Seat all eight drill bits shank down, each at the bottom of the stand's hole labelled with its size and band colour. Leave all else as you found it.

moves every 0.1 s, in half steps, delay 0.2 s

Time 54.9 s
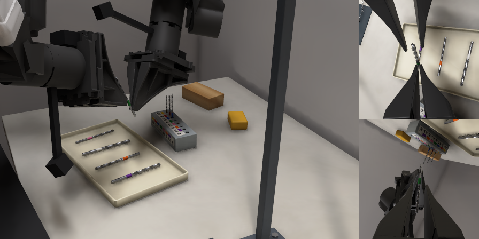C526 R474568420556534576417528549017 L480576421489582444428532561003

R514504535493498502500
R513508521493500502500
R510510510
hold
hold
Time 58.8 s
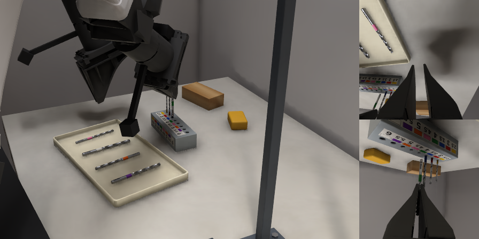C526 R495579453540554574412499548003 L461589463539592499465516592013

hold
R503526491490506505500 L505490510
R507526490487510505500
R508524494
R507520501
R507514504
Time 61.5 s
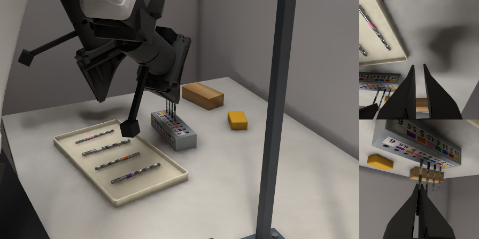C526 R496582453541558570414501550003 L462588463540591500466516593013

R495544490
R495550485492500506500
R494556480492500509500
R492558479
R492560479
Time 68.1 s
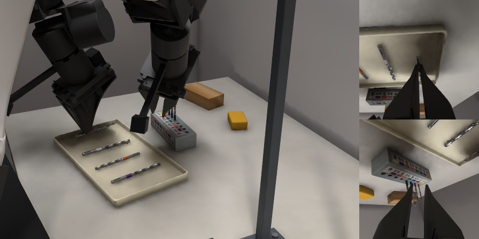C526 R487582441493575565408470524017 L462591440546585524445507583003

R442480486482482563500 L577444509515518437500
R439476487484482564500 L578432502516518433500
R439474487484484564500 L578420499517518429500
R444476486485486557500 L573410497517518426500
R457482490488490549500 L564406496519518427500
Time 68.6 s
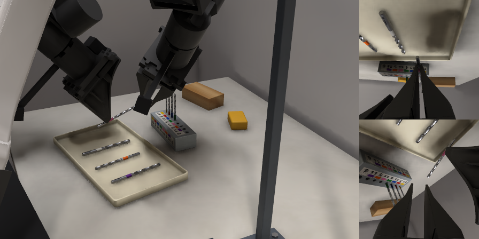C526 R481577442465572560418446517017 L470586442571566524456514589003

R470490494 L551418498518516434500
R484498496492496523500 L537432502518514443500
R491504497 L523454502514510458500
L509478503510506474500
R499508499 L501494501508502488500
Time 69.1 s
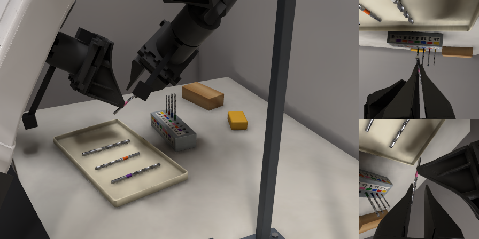C526 R477574442453568556426435516017 L475578442589541522469517594003

hold
hold
hold
R500512514499502501500
R501518528500504500500
R503522541
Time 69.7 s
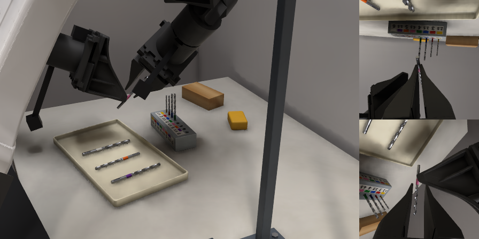C526 R477574442452568556426434517017 L475577442590538522470517594003

R503526547
R501526542
R497524533499500499483
hold
hold
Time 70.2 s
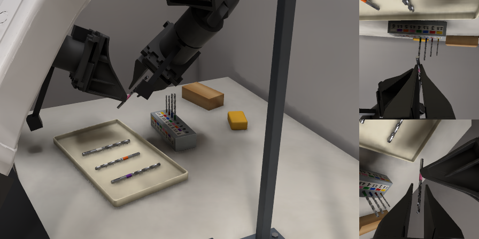C526 R477576448452567557427434517015 L475577442590538522470517594003

hold
hold
R503518506
hold
hold
L497504497501502499511
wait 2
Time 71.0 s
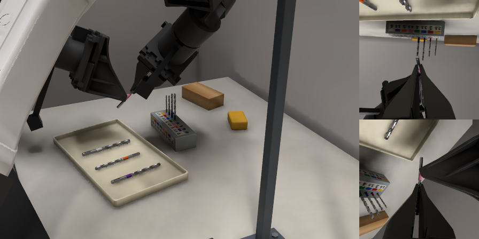C526 R476576449452567557426434516003 L475577442590538523470516594014

L497506497
L489504500501500501500
L475498504502496504500
R507506507501502493500 L466498507502496507500
R516494509506502481500 L465498505499496510500
R529490513512502467500 L475508509496496519500
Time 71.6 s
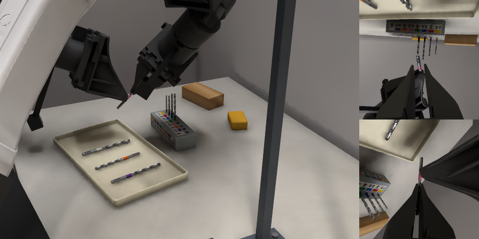C526 R476577448452567556426434516003 L474578442589538523469515594014

R541492511514504453500 L485534516491494533500
R553488511515508443500 L491552527487492546500
R564480513518514434500 L498552537483492553500
R573476516519520433500 L499548540479494557500
R577476514519524433500 L489550536477498560500
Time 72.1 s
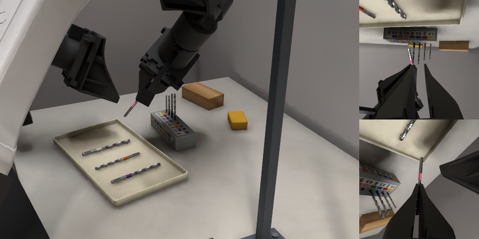C526 R481579448467574559416449518003 L473579446583550525464515592014

R580476511519528436500 L481552526478510562500
R580472511521534440500 L482546516478524559500
R577466511523536443500 L492540514482534549500
R574458514528538444500 L506534520486540536500
R569448520534540446500 L515528522491536522500
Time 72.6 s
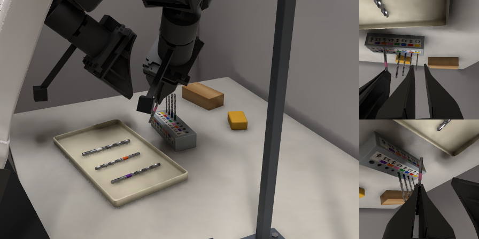C526 R490580446497577564407474527003 L477582453570569518461515591014

R562440528538540448500 L518520525496524510500
R548434534541538453500 L515514519497514503500
R532432538544534459500 L510508510
R515448536538526468500
R501480528527518476500 L511502500
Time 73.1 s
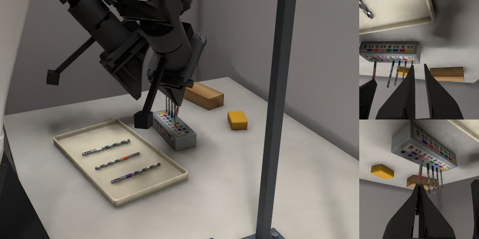C526 R498579446529566569410494543003 L480585459565576507471516594014

R491504519518512487500
R490520507510508493500
R491530497503504497500
R493536490497504500500 L510502501500502500500
R494536489
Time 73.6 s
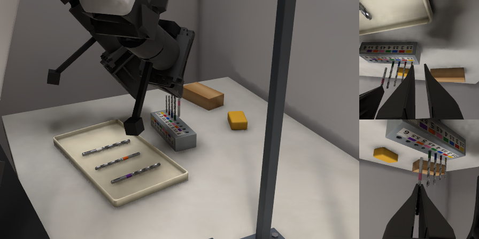C526 R497577450541553574413499549003 L480585459565576506472516595014

hold
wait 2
R499508501501502501500
R500498506506504503500
R502496507
hold
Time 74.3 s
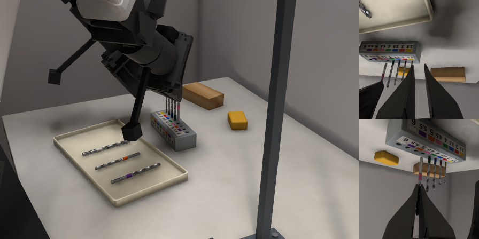C526 R497579449541554573413499550003 L481584459565576506472516595014

R502508504503502503500
R500520500499502501500
R495536490494502503500
R492550485489500506500
R492552485
R495544487493500504500
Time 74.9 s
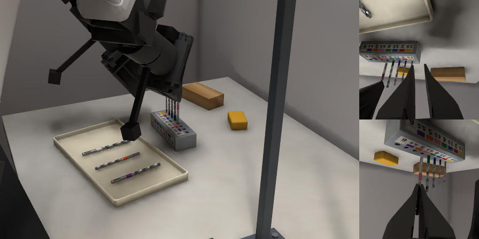C526 R497580449541555573414498550003 L481584459565576506472516595014

R495538490
R496538493
R494538492494500503500
R494540489
R492546485490500502500
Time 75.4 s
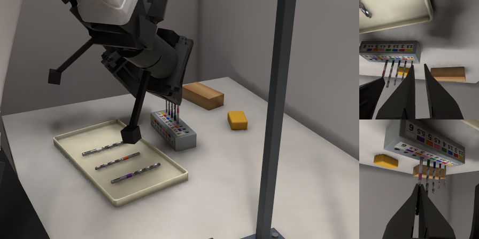C526 R497581449541554573414498550003 L481584459565576506472516595014

R491550481487500499500
R489554479
R491556478
R491558478
R492560479
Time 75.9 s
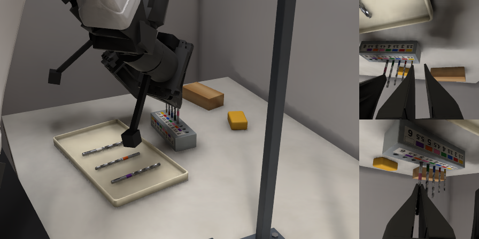C526 R497583449541555573414499550003 L481584459565576506472516595014

R492558476
R492554476
R494536483490500499500
R497524492494500497500
R497520492
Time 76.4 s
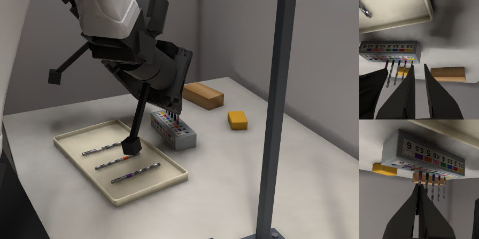C526 R497586449542554573414499550003 L481584459565576506472516595014

hold
hold
R497522492496500499510
R497522492496500499507
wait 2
R494508492499500499500 L503500500499496499500
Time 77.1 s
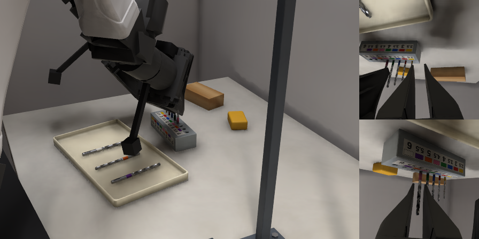C526 R497585449542554573414499551010 L481584459565576506472516595014

R490484488504502498500 L497494497497482497500
R488466483508498497500 L488492492494468497500
R491452483513494495500 L478496485493454499500
R502430483521486489500 L469508469496444502500
R522418479529476481500 L464524450502438504500
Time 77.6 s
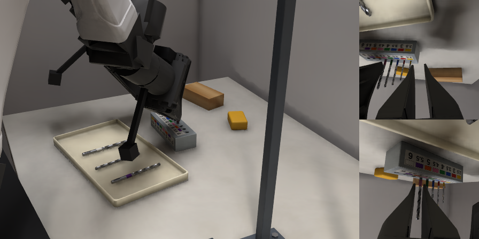C526 R495586445542556572414500550010 L479585457563577511462518591014

R535426453529470478507 L471530432510442504500
R549448415519472480500 L483528413520452505500
R547468388507476484500 L494532404528466505500
R533478377497482492500 L505532404533480506500
R518480396496486496500 L513524413531490502500
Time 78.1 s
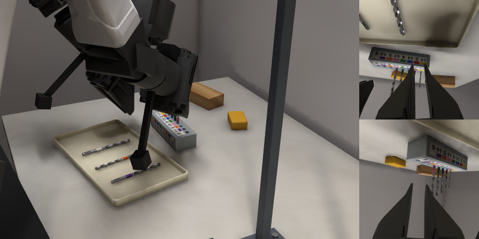C526 R503581429538548579409503542017 L477589439558577528444512582014

R512476429497492497500 L512522432528494502500
R507480457500496497500 L505522453523496502500
L502520472517498502500
L498516487
hold
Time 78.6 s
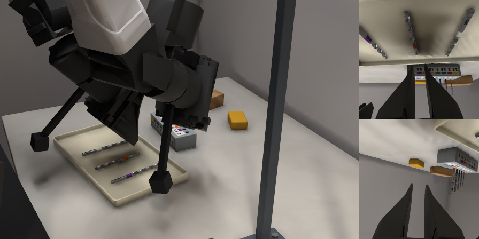C526 R506578418538548579409505541017 L480592424558573536445504583014

L500508503
hold
hold
L500516503503500500500
L499526501503502500500
L499536501
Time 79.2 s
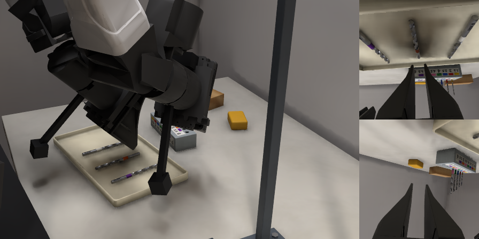C526 R506578418537548579409505540017 L479593424558572538444502583014

L497544503
L492546506503502503500
L488542508504502504500
L489532506
L490522505503502503500
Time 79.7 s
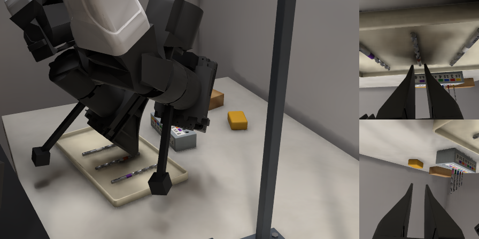C526 R506578418537548579409505540017 L479597424558572538445501583014

hold
L490520505503502503486
hold
L492520503
hold
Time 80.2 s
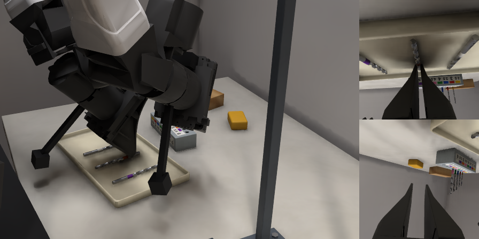C526 R506578418537548579409505540017 L479597424559572538445501583004

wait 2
L494486503
L499456501501504501500
L498444496492508506500
L498442487479512511500
L501446484465516517500
L498460490457518523500
L492470500451520529500
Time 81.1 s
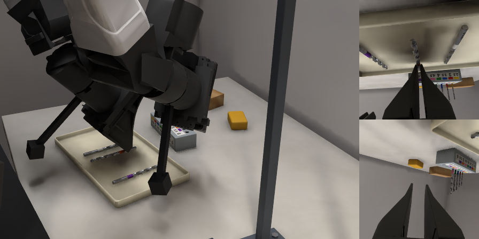C526 R506578418537548579409505540017 L478592424557575532447504585004

R497496494 L483472506450520533500
R498504496500500500500 L479468505449520534500
R501508496500506500500 L479464502447518533500
R513500495504516493500 L473470500447516533500
R522490494508528483500 L466482501449514537500
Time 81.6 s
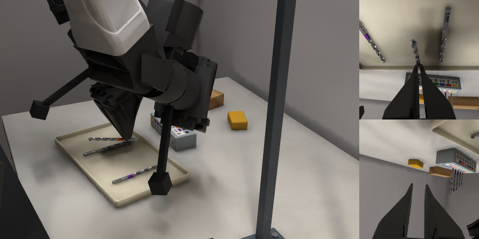C526 R506578418538548579409505540017 L478590429543590506450519585004

R522482488513540477500 L462482503449512540500
R508478486515546473500 L462482503448510541500
R471486487510550471500 L462482503448506544500
R435494491505548472500 L459480503448504544500
R401500509495532476500 L459474500449500546500
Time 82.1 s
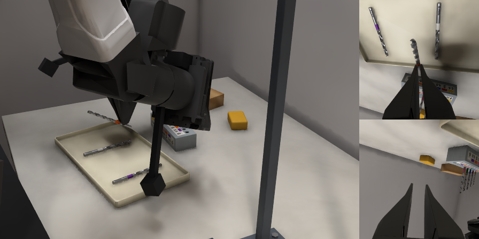C526 R505576417554540574417512554017 L476586432529594482448531580004

R385498524489516482500 L463470498451498547500
R387480536490504485500 L467468494452496548500
R388464546491496489500 L470468494454494550500
R396450556497490492500 L469470493457492552500
R404442556500488494500 L470472491459490555500
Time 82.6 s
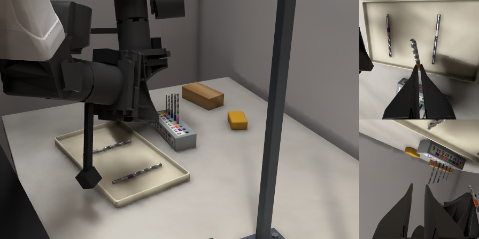C526 R481575424560537571420523556017 L474581435510591459439538569004

R428448542504490496500 L476476488464488554500
R451460529504494498500 L484482488471488549500
R476474514 L488492489479490538500
L494500495
L496502496489494517500
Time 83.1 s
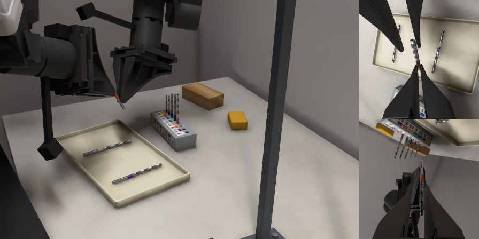C526 R467569433554535577416525548017 L474578435491582444426532559004

hold
hold
hold
R502496513497500503500
R503512517490500505500
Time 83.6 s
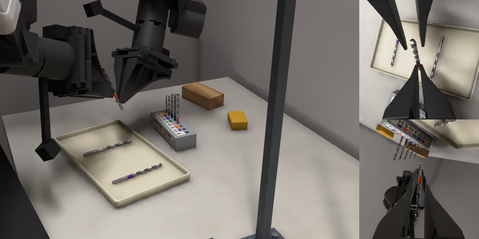C526 R467569432554536576416525548017 L473578434488581443424530558004

R509514528487500505500
R512516534486500506500
R517518529
R516516521490502505500
hold
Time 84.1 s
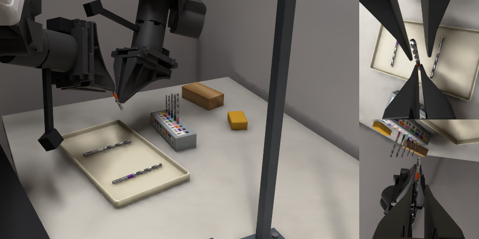C526 R468568437554538575416525548017 L473578434488581442424530558004

hold
R502514504
R502512504496500502483
hold
hold
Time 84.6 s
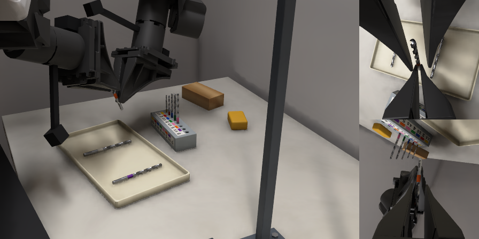C526 R470569438555540574416526548004 L473578434487581443424530558004

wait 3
L501502499496496504511
hold
hold
R499510504
L503504506497498503500
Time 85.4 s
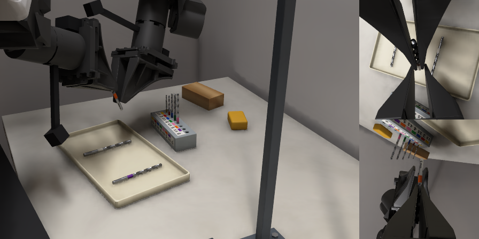C526 R470569438555540574416525548004 L473578434488581443424530558015

L502508518500500503500
L510514531504502501500
L517524540510502495500
L524532547515502487500
L527534553523502475500
L533534561530504465500
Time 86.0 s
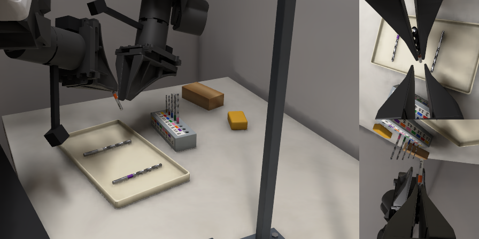C526 R470569438555540574416525548004 L475579438490582444425530558015

L534532570537506455500
L537518575542508446500
L545502578546510439500
R500512506494498503500 L546496571547512438500
R500518506492496509500 L546498559546514442500
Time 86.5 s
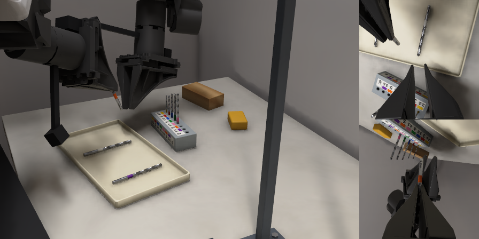C526 R470569438555540574416525548004 L477585448505592460433533566015

R514526508488494519500 L541500550545516446500
R537532513484494532500 L537502543545516449500
R569538517484496540500 L534498537545516452500
R597542522490498546500 L532492530545518452500
R611542530497498544500 L535484524545518452500
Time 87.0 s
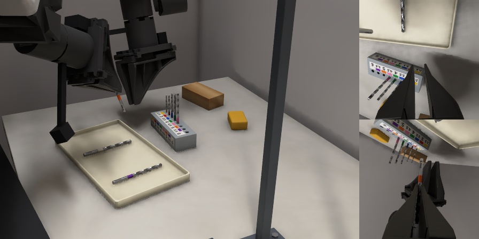C526 R475570440550547573414520547004 L478588454523595478445532577015

R610536543508496538500 L536480520545520452500
R591532552514494529500 L533480517544518453500
R561524554515492519500 L524480512540518458500
R532528538510492512500 L517482505531514466500
R508536518505494510500 L510484501522512477500
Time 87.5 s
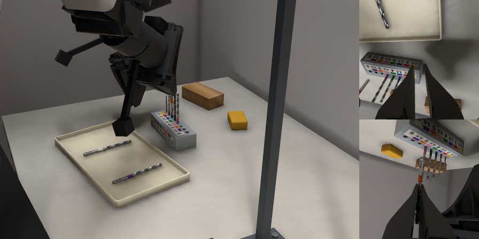C526 R498575445544553573414502550004 L479588455541591495459523588015

R496538502499496507500 L508484500
R494534497
L507484501
R497522497
L507484501504502493500
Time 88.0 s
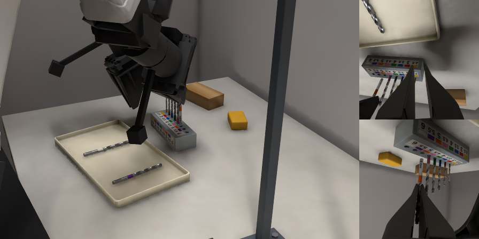C526 R499579447540554574412500548004 L479588455547588500465519592015

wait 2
R495526490488502508500
R498530487481506509500
R500526494
R504516504488506508500
R506510505493504504500
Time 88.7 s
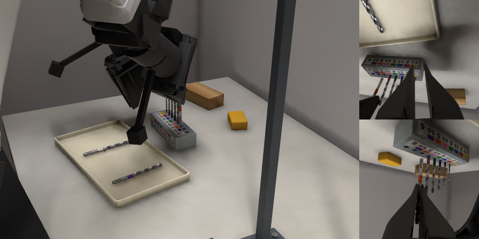C526 R499580446540557572413500549004 L479588455547588500465519592015

hold
R501516499
hold
hold
hold
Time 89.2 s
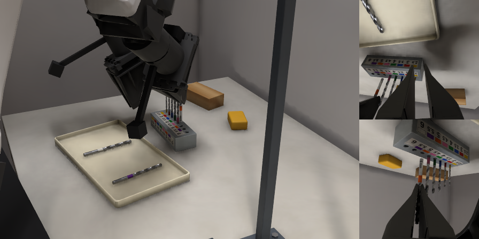C526 R499579447540558571413499549004 L479588455547588500465519592015

R503502506500502500500
R505492510504500498500
R505490510507500498500
R503494508
R502502507504500498500
R502514504500500500500
R500522500
R498530496496500502500
R497542489492500503500
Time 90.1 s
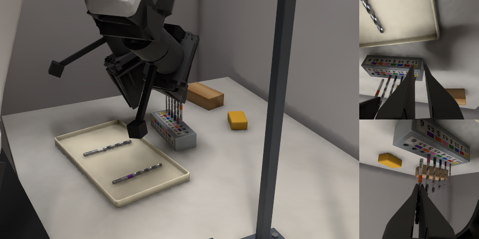C526 R499579448540558571413499549004 L479588455547588500465519592015

R494552480487500505500
R494548483
R495540487492500503500
R495536490
R495536490494500503500
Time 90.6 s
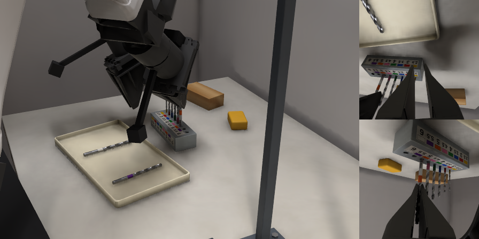C526 R499582447539559570413500549004 L479588455547588500465519592015

R497538492
hold
R497542489
R495544487492500503500
R494550483490500505500
R492556479
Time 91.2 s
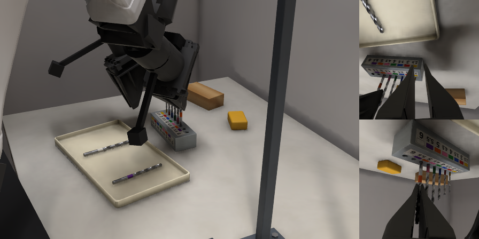C526 R499583447539559571413499549004 L479588455547588500465519592015

R491558478
R491558478490500505500
R491556478
hold
R495536485492500503500
